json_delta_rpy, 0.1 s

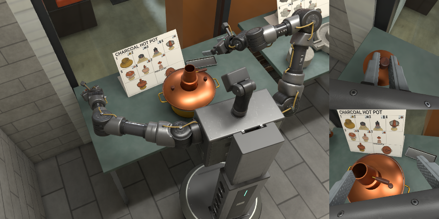R 450 -41 458, 65 37 -66, 50 -87 0, 110. L 703 648 81, 75 29 -60, 36 -93 0, 16. Base. Camera -587 492 1623, 54 -14 -83, -31 -95 -4

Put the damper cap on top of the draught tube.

{"left": {"position": {"x": -1.0, "y": -3.2, "z": 4.8}, "rotation": {"roll": 0.0, "pitch": 0.0, "yaw": -0.5}, "grip": 0.00}}
